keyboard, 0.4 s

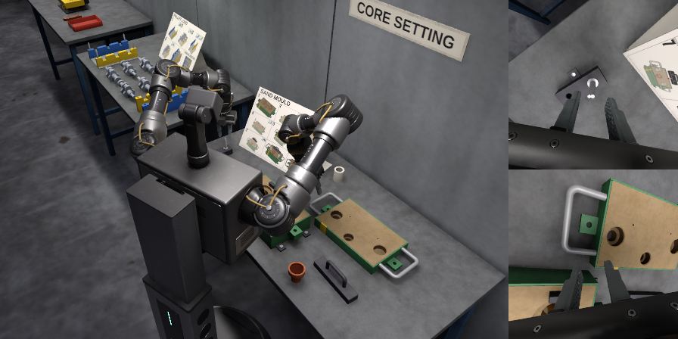R 217 1134 1236, 31 93 -18, 81 -36 -46, 32. L -149 1157 1652, 0 100 0, 98 0 -18, 36. Base. Camera 1269, -1 64 77, 100 1 0

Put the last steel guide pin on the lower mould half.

L> d1 f44 w1
